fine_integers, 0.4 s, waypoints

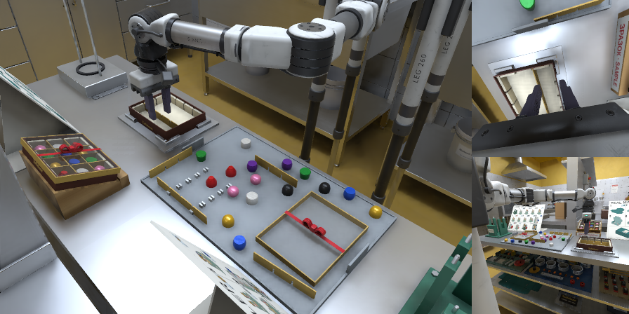R 718 -288 83, 0 0 -100, 100 -7 0, 36. Camera 1209 397 604, -59 -50 -63, -66 75 1
71838,-28778,8348,22980,21414,-19,3593

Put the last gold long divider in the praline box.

80601,-14910,8271,22910,21498,-45,3593
